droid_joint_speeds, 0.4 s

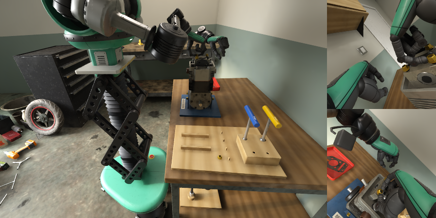R joints 64 6 -79 104 24 -97 76, 404 131 1046, 6 0 -100, 99 15 6, 3, tips 17 33 106, 18 59 108, 7 45 63, -10 43 56, -22 42 51. L joints 23 37 -15 91 100 -56 -63, 536 156 1044, 31 -50 -81, -37 72 -59, 7, tips 15 -32 124, 15 -62 125, 6 -44 74, -10 -40 66, -22 -39 60. Torso joints 376. Base. Camera 314 -736 1242, -11 85 -51, 99 9 -6

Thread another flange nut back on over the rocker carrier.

[0.00, 0.00, 0.00, 0.01, 0.00, 0.00, 0.00, 0.93, -0.003, -0.028, 0.009, -0.006, 0.033, 0.014, 0.000, 0.000, 0.000, 0.000, 0.000, 0.000, 0.000, 0.000, 0.000, 0.00, 0.00, 0.00, 0.01, 0.00, 0.00, 0.00, 0.93, 0.000, 0.000, 0.000, 0.000, 0.000, 0.000, 0.000, 0.000, 0.000, 0.000, 0.000, 0.000, 0.000, 0.000, 0.000, 0.000, 0.000, 0.000, 0.000]
